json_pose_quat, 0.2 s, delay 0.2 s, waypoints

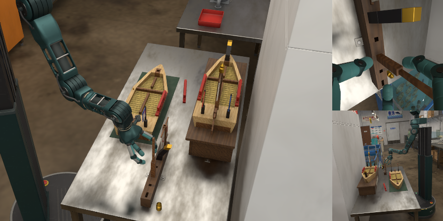R 422 -364 145, 48 -32 -82, 33 -80 51, 55, tips 0 -36 152, 31 18 152, -31 18 152. Base. Camera 214 -1454 1294, 19 74 -64, 97 -23 2
{"arm": {"position": [0.422, -0.364, 0.145], "rotation": [0.223, 0.926, 0.226, 0.205], "gripper": 0.055, "thumb": [0.000, -0.036, 0.152], "index": [0.031, 0.018, 0.152], "middle": [-0.031, 0.018, 0.152]}, "base": [0.000, 0.000, 0.000]}

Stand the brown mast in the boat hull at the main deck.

{"arm": {"position": [0.423, -0.374, 0.137], "rotation": [0.213, 0.913, 0.267, 0.225]}}
